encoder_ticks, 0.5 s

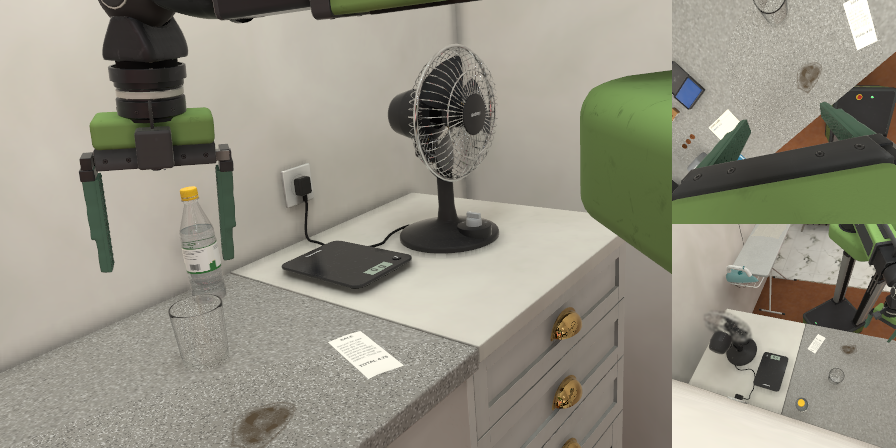R joints -65 69 0 -83 53, 311 564 261, 6 11 -99, 22 -97 -10, 110. Torso joints 915. Camera -302 375 462, 95 2 -30, -2 -99 -12
1306,69,2046,1107,2647,110,915

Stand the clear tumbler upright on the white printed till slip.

1411,132,2048,1205,2292,110,915
